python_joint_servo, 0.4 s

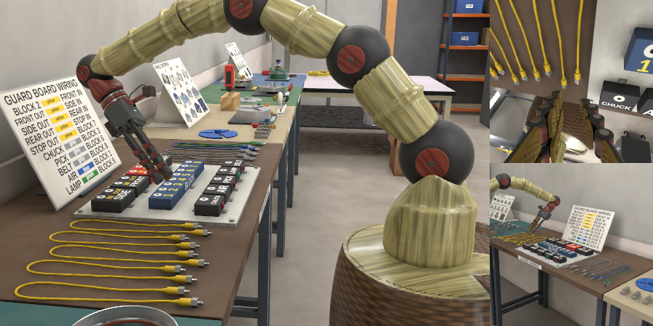R joints 37 42 14 60 3 104 -22, 494 -338 986, -49 43 -76, -35 -89 -28, 24. Torso joints 154. Base. Camera 573 812 1322, -22 -94 -27, -97 22 1
arm.servo_j([0.652, 0.724, 0.253, 1.043, 0.045, 1.821, -0.378])
arm.gripper.move(0.024)
torso.move(0.154)
base.move(0.000, 0.000, 0.000)

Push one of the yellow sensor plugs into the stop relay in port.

arm.servo_j([0.652, 0.723, 0.253, 1.039, 0.044, 1.826, -0.378])
torso.move(0.118)
